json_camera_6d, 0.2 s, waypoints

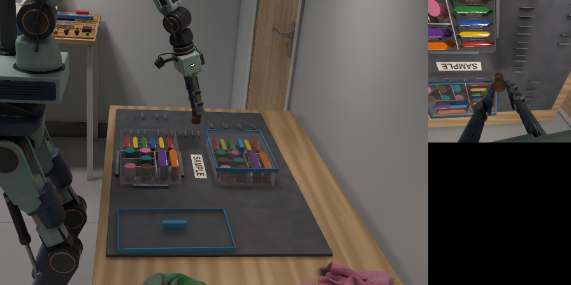R -54 -117 1903, 19 85 49, -38 -39 84, 30. Base. Camera 822, 8 -91 -41
{"arm": {"position": [-0.054, -0.117, 1.903], "rotation": [-0.905, 0.344, -0.251, -0.381, -0.392, 0.837], "gripper": 0.030}, "base": [0.000, 0.000, 0.000]}

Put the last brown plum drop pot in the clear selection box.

{"arm": {"position": [-0.117, -0.090, 1.831], "rotation": [-0.910, 0.335, -0.246, -0.372, -0.393, 0.841], "gripper": 0.028}, "base": [0.000, 0.000, 0.000]}
